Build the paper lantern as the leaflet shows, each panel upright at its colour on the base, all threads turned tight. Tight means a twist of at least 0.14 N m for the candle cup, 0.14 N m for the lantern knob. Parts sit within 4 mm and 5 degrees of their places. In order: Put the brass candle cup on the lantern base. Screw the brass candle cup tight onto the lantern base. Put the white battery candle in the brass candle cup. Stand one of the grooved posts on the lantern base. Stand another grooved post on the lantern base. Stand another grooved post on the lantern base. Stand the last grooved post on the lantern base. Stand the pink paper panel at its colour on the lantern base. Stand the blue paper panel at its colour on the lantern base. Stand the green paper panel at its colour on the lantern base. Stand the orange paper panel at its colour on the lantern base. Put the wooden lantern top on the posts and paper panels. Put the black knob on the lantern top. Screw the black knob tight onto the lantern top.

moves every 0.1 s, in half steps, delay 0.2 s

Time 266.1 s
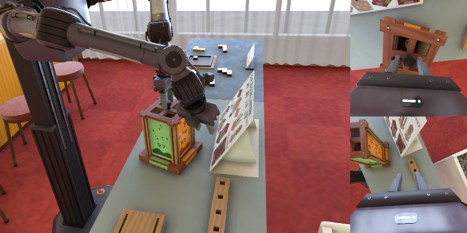C533 R511646455524589539585500448036e420559446 L479664526500600500468500405046e471567595

L499498502500394500500e499502494
L499498502500394500500e501498494
L497500503500394500500e501502494
L497500503500394500500e501502496
L499498504500394500500e501504498
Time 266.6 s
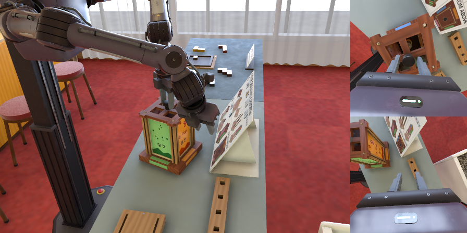C533 R511646455524589539585500448036e420559446 L479664526500600500563500422046e471566595

L499498504500394500500e499502496
L499498502500394500500e501506496
L497498503500394500500e499502494
L497498503500394500500e501498494
Re510506508 L499500502498394500500e499498494
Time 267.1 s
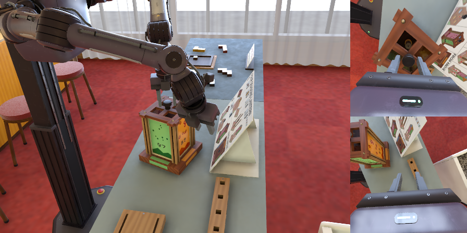C533 R511646455524589539585500448036e420559446 L479664526500600500599500511046e471567595

L499500502500402500500
L499498504500438500500
hold
hold
L497498503500500500481
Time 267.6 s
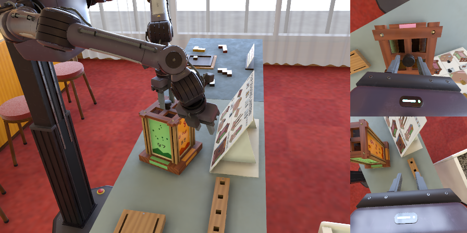C533 R511646454524589539585500448036e420559446 L479664526500600500563500578046e471568595

hold
hold
hold
hold
hold
L499500502500504498500
